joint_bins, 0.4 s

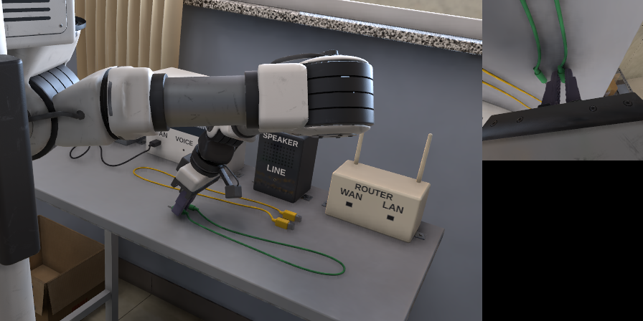R joints 58 100 -113 125 104 -46 -45, 604 90 22, -7 41 -91, -98 -17 0, 10. Torso joints 628. Camera -66 -549 531, 74 55 -39, 62 -78 10

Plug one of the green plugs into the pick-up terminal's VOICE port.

125 149 139 140 122 145 196 0 127
